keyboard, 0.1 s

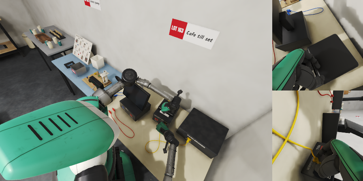R 238 919 448, 42 66 62, -85 4 53, 1, tips 18 36 123, 16 59 124, 7 45 63, -10 43 56, -22 42 51. L 285 811 529, 47 88 0, 72 -38 -58, 12, tips 15 -26 124, 17 -63 123, 6 -44 74, -10 -41 66, -22 -39 59. Base. Camera 963, 2 74 68, 100 -2 0

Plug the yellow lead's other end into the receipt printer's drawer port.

R> x1 thumb 1 1 -2 L> z19 index -2 0 0
